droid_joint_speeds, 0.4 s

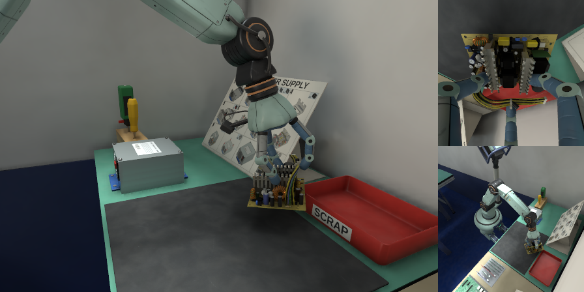R joints 4 19 89 -16 43 -16, 589 -95 112, 29 -23 -93, 90 39 18, 60, tips 0 -44 146, 33 20 146, -26 15 145. Torso joints 93. Base. Camera 247 -522 330, 39 87 -31, 91 -41 1

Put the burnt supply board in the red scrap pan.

[0.24, 0.51, -0.97, 0.58, 0.31, -1.32, 0.69, 0.000, 0.000, 0.000, 0.003, -0.003, 0.000, 0.000, 0.000, 0.000, 0.000, 0.000, 0.000, 0.000]
